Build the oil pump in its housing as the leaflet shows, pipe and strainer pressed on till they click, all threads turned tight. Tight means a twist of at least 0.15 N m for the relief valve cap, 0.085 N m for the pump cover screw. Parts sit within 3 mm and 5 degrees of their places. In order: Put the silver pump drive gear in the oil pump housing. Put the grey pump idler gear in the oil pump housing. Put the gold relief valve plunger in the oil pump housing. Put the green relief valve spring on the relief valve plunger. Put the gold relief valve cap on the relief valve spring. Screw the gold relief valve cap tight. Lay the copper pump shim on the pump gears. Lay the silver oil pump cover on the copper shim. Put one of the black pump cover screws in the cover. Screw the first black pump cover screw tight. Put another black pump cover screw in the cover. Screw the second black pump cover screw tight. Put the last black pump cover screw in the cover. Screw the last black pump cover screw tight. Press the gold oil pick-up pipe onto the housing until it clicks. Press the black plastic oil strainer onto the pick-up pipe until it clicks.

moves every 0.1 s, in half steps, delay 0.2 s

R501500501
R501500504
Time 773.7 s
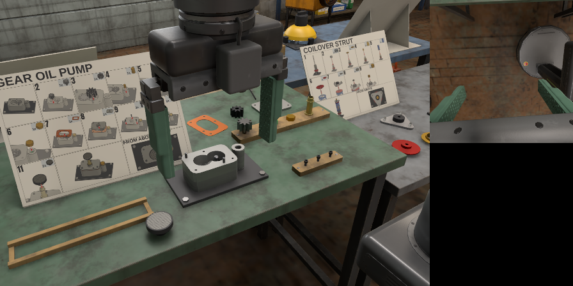C533 R501553327500600500587500550110e588478353

R499500510
R492502520499498501500
R483506531499498504500
R478510546499498504500
R472512560497496506500
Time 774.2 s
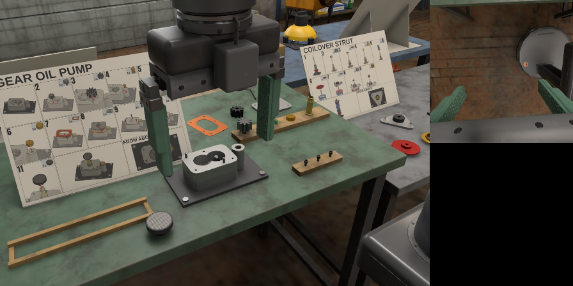C533 R499553330500600500586501550110e588478354

R470516574499494507500
R469518587499494507500
R469520598500494508500
R470520611502494510500
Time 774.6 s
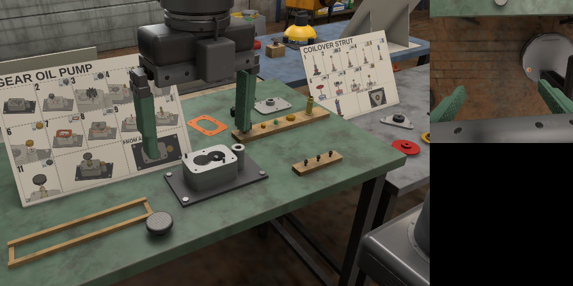C533 R493556343495600498585505553110e585478356

R476522622503494511500
R482522633504494513500
R489522643506494514500
R499524650507492513500
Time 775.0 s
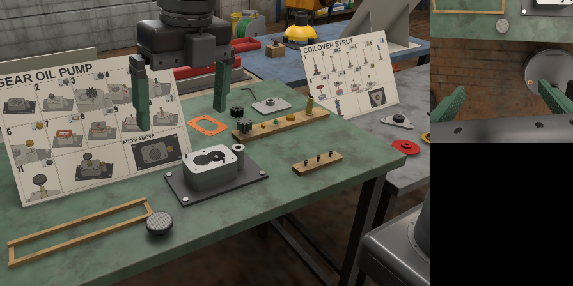C533 R487561367488599498581511557110e583479361

R509524654510492513500
R520524654511494511500
R532522654513494510500
R543520651516494510500
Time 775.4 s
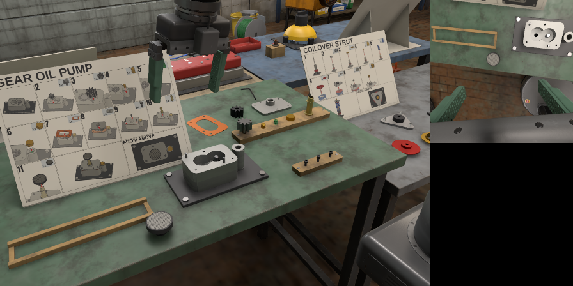C533 R487567399479598502577515562110e581479368

R551520645517494508500
R560518636517494505500
R564516626518494504500
R569514615517496503500
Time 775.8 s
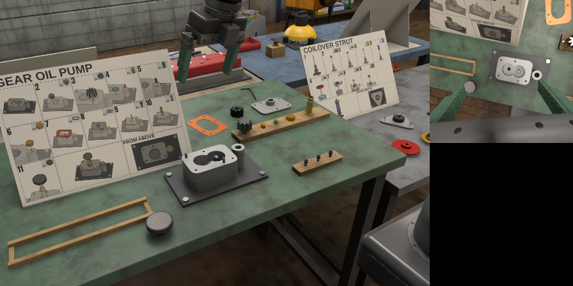C533 R495571427473596509573514567110e581479374

R569514601516498501500
R566512590514498500500
R560510576514498500500
R555508562513498498500
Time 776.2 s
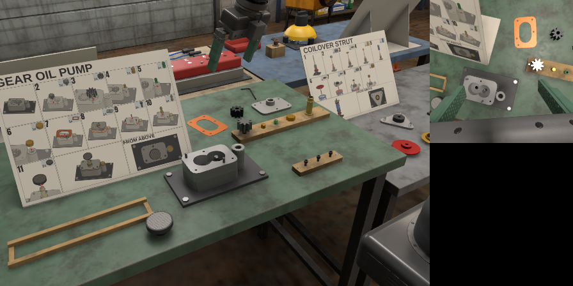C533 R510575455470593520570507571110e584480381

R546506547510498498500
R534504533507498498500
R524502521506500500500
R511500508
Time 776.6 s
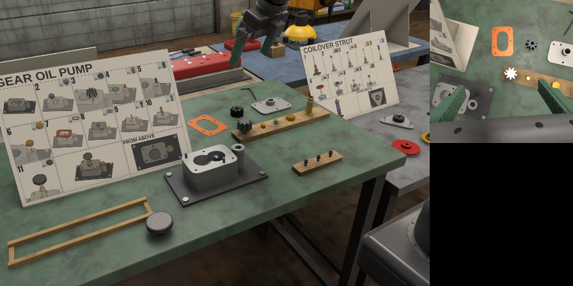C533 R520577467471592526569502572110e585480384

R504498501
hold
hold
hold
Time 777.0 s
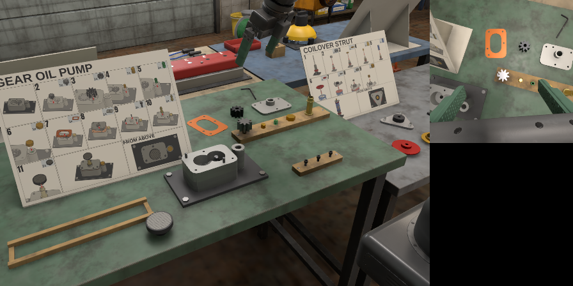C533 R523577470471591528569500572110e586480385

hold
R503498497
hold
hold
R501498499
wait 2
R501506499e500508500
R501518499e500520500
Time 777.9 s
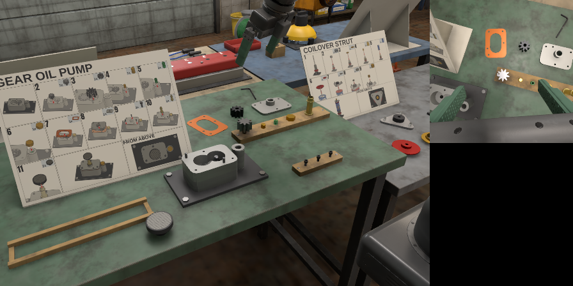C533 R523577469471591528569500572110e586480384

R501534499e500534500
R501544499e499542501
R501552499e497544503
R501548499e497542503
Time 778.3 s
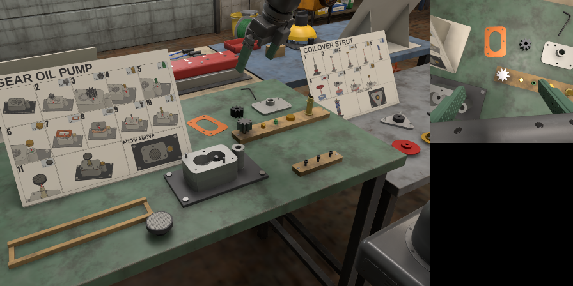C533 R523584469471591528569500572110e585487385

R501542499e499542501
R501538499e500542500
R501538499e500542500
R501538499e500542500
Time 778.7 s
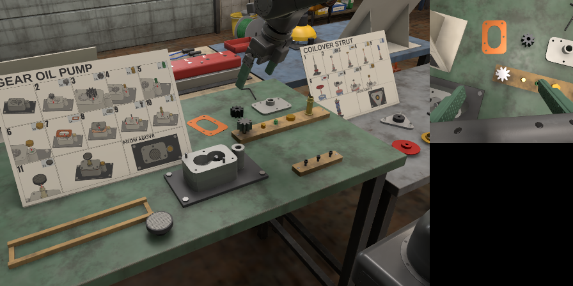C533 R523594469471591528569500572110e585496385

R503540500e500542500
R503540500e500542500
R501540499e500542500
R501536499e501542499
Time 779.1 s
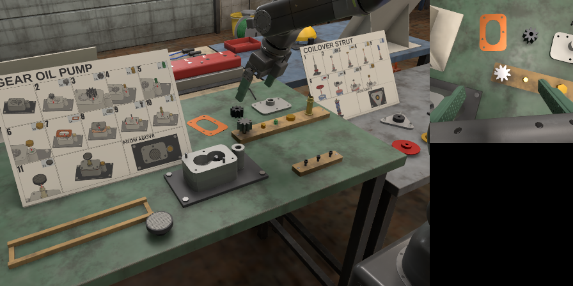C533 R523603469471591528569500572110e585505385

R501528499e504540496
R501516499e503528497
hold
hold
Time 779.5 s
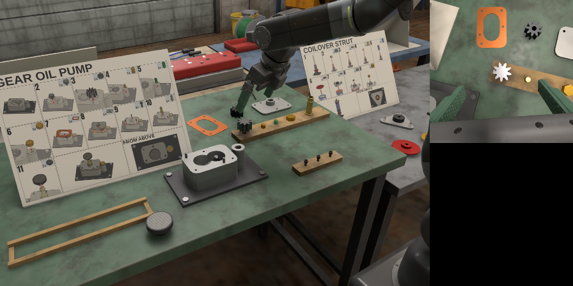C533 R523609469471591528569500572110e586513384

hold
hold
hold
R494520506500500500460
R487540513500498500460
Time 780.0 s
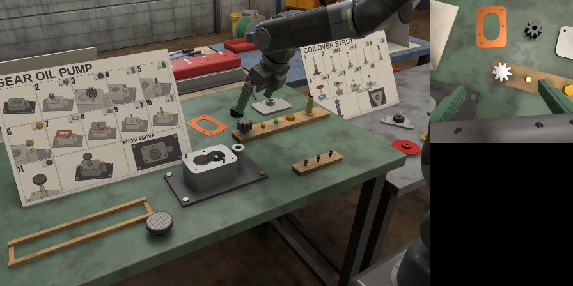C533 R523609469471591528569500572110e586513384

R483552517500498500460
R485552516500500500460
R486550514
R487542513
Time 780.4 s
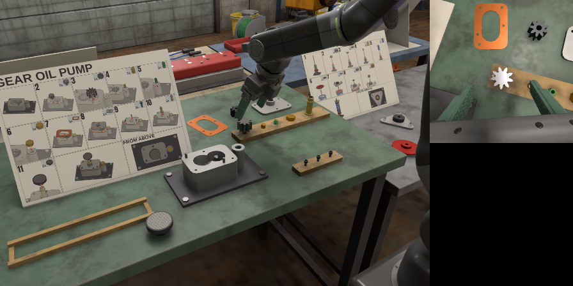C533 R520619473471592528569500573066e580516391

R490532510
R494522506
R497510503
R500502500
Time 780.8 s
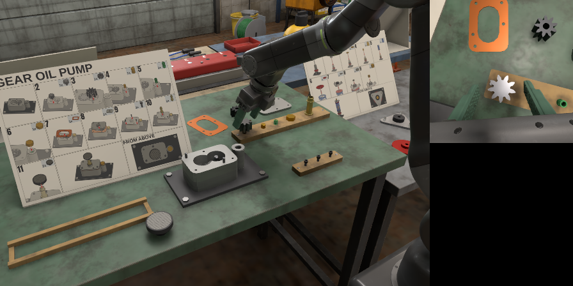C533 R518627475471592528569500573067e575519395

hold
R503498497500498500464
hold
hold
hold
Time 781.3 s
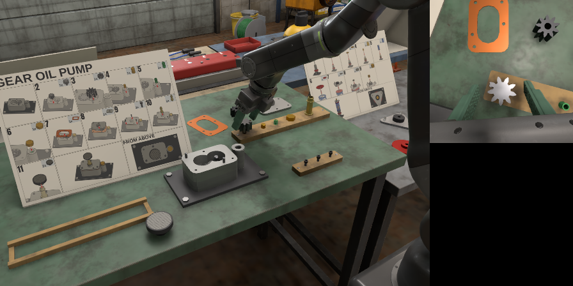C533 R517627475471592527568500573067e575519396

hold
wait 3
R501476499
R498450493
R487434473
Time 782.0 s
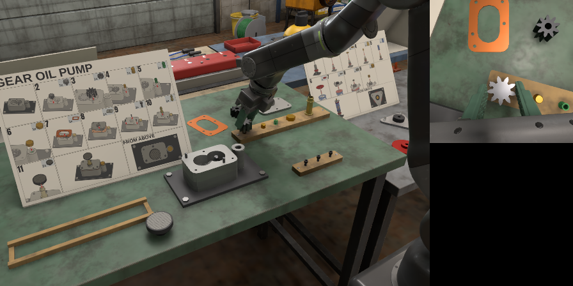C533 R518627475471592527568500573041e575518395

R472432448
R461442428
R455452414
R452462409500500500500
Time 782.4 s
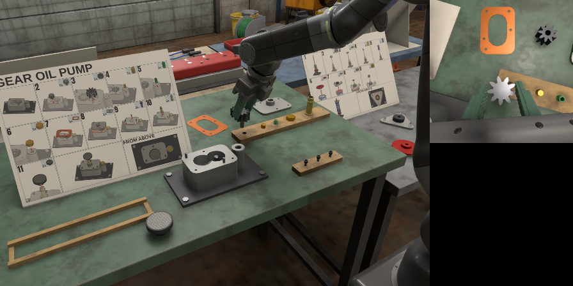C533 R514616470471592527568500573041e579515389

R451464407
R451466407
R451468407
R451478407
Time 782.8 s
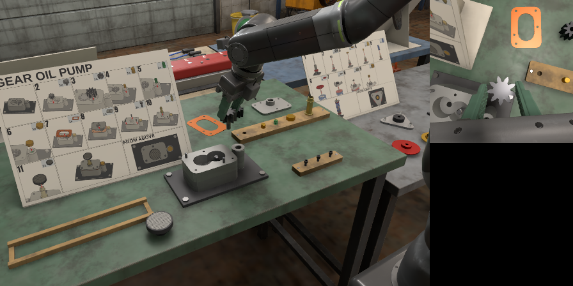C533 R504607451471592528568499573041e582512378

R452490409
R461522426
R474552449500500500500
R487562476
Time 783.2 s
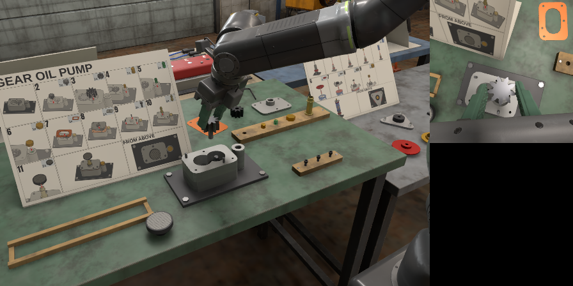C533 R492603429471592528568499573041e581512371

R497552492
R503530500
hold
hold
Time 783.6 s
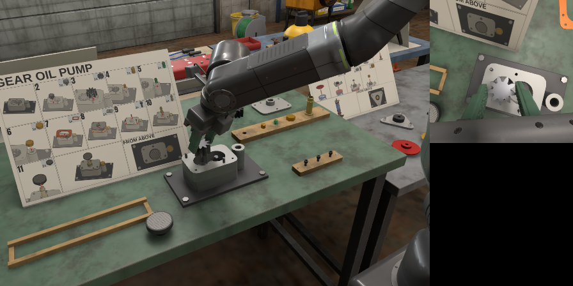C533 R489615424472592528568499573041e576513372

R504498499
R503500500
R503506500
R503514500
